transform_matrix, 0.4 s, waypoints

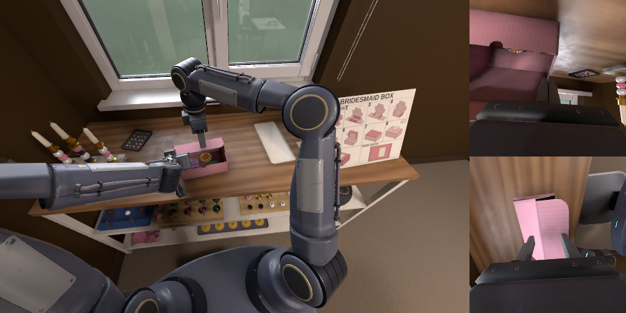R 507 -11 191, 0 0 -100, -100 1 0, 54. L 506 95 117, 80 1 -59, -3 100 -2, 1. Base. Head -14 50. Camera 47 -18 622, 62 -15 -77, -24 -97 0
right matrix: -0.007 -1.000 0.002 0.507 -1.000 0.007 0.000 -0.011 0.000 -0.002 -1.000 0.191; gripper: 0.054
left matrix: -0.593 -0.031 0.805 0.506 -0.038 0.999 0.011 0.095 -0.804 -0.024 -0.594 0.117; gripper: 0.001
base: 0.000 0.000 0.000
head: -0.243 0.874

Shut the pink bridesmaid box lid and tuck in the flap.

right matrix: -0.010 -1.000 0.005 0.508 -1.000 0.010 0.000 -0.011 0.000 -0.005 -1.000 0.179; gripper: 0.057
left matrix: -0.601 -0.030 0.798 0.507 -0.036 0.999 0.011 0.096 -0.798 -0.022 -0.602 0.115; gripper: 0.014
